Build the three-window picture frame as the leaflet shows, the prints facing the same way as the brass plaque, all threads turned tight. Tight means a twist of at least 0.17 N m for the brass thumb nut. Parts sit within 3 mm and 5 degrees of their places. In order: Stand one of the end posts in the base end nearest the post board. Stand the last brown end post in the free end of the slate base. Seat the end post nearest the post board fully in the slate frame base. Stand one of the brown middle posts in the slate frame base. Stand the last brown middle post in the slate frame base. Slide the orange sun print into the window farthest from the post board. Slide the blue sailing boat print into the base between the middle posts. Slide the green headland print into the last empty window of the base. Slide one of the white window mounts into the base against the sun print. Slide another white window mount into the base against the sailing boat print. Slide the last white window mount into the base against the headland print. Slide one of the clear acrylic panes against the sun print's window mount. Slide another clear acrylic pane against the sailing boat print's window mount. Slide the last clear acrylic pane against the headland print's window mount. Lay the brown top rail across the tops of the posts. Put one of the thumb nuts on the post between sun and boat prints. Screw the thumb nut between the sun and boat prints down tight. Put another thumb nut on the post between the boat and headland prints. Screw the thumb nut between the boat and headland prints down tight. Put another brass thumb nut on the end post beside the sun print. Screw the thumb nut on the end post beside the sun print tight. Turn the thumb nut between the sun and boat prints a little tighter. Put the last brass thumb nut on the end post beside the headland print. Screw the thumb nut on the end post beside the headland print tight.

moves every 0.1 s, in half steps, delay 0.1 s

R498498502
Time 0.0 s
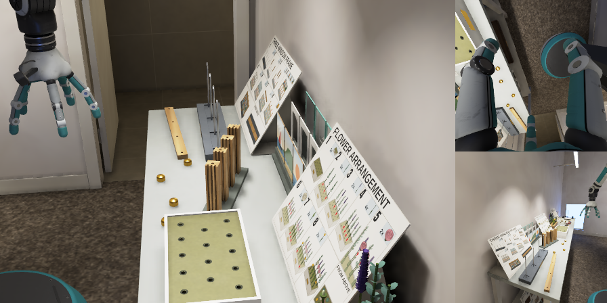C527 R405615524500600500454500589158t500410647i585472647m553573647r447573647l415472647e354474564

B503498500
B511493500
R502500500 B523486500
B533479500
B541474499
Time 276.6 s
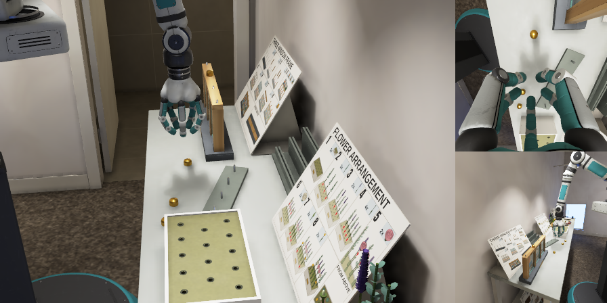C527 R466657590500600501572501431039t500473647i526492647m516522647r484522646l474492647e439496589

R483538400498450500500
R482548406498448500500
R484562416498456500500
R486574427500466500500
R489582447500472500500
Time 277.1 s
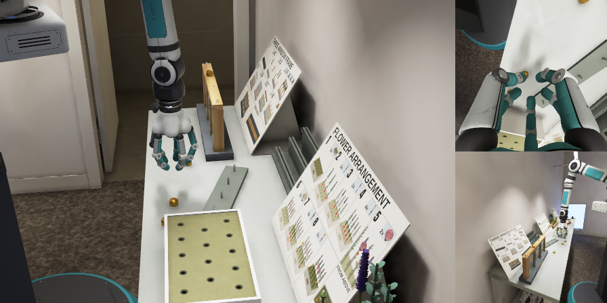C527 R462672566500600501594501465039t500473647i526492647m516522647r484522646l474492647e444509570

R492580466498474498500
R494562485498480498500
R497538495500488500500
R498516500500494500500
R498504500
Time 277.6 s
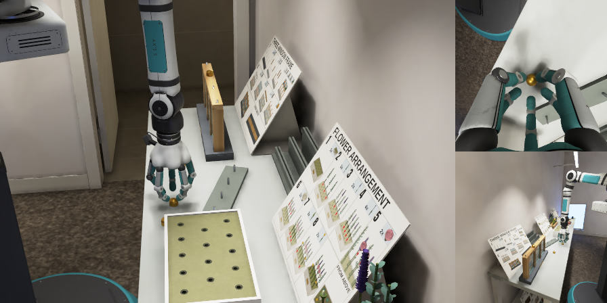C527 R461687561500600500598501480039t500473647i526492647m516522647r484522646l474492647e449523565

hold
hold
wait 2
R497498504
hold
hold
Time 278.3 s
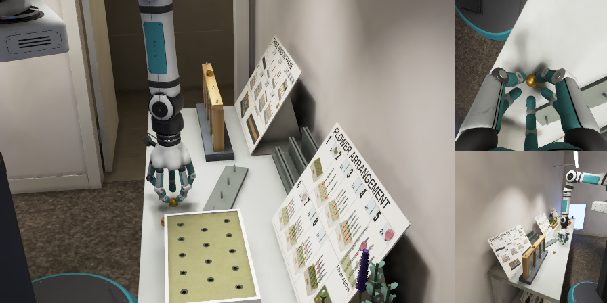C527 R461687562500600500598500480039t500473647i526492647m516522647r484522646l474492647e449523565

hold
R498506502
R498514502500498498500
R498520500
R498522500
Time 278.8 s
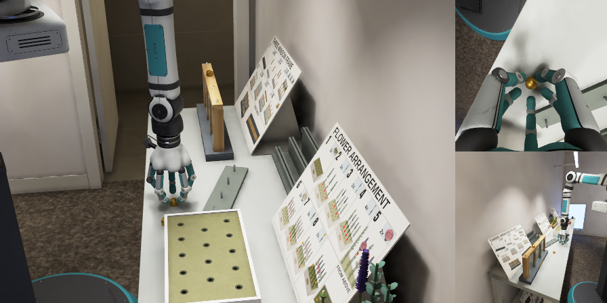C527 R461690562500600500598500481039t500473647i526492647m516522647r484522646l474492647e450526565

R500522500
R500516500
R498508500
hold
hold
R498500500500498500500t500504500i496501500m498497500r502498501l504501500
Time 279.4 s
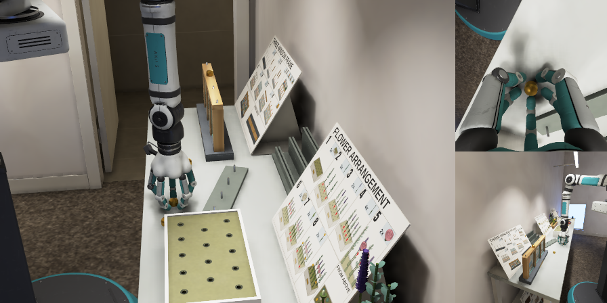C527 R461693562500600500598500481038t500473647i526491647m516522647r484522646l474492647e451529565

Rt500505500i495502500m497495500r502497501l505502500
R498500500500498500500t500505500i495502500m497495500r503496500l505502500
R498500500500496500500t500505500i495502500m496495500r504495500l505502500
Rt500505500i495502500m496495500r504495500l505502500
R498500500500496500500t500505500i495502500m496495500r503495500l505502500
